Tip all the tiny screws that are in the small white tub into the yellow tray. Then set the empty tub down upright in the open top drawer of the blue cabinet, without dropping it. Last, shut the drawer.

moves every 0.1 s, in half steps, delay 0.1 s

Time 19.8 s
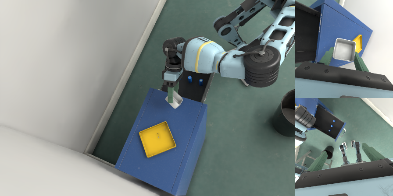C564 R506643424500600500463500593110e490624490 L482720342488578439468439428059e551658334

L519508529503518466500
L521510530503518468500
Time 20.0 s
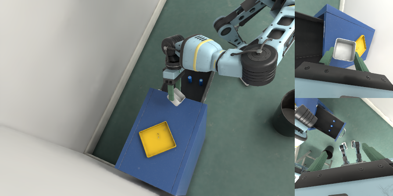C564 R506643424500600500463500593110e490624490 L484721345494580440455445430059e549658336

L522512529503516468500
L520514528503516468500
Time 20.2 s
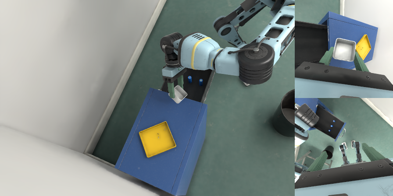C564 R506643424500600500463500593110e490624490 L486722348500581442444451433059e547658337

L520516528503516468500e480498519
L521516530503516468500
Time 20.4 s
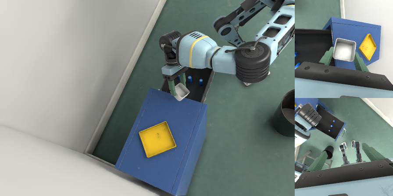C564 R506643424499600500463500593110e490624490 L489724351506582442435460436059e545658339

L522514529503516468500
L522518529503518468500e477498524
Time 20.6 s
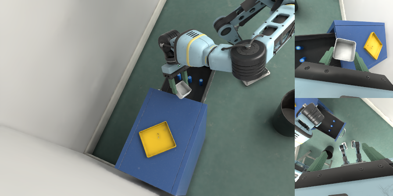C564 R506643424500600500463500593110e490624490 L490725354511581443429466439059e544658341

L520524528503518468500e474492530
L519526529503516468500e474500530
